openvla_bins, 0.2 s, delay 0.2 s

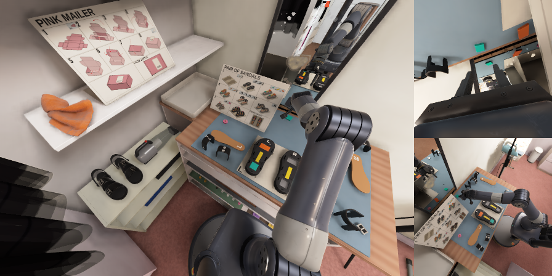R 516 -168 815, 43 0 90, -76 -54 37, 47. Base. Camera 707, 0 -59 -81

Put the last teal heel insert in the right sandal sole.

134 128 133 105 131 81 109 128 128 128
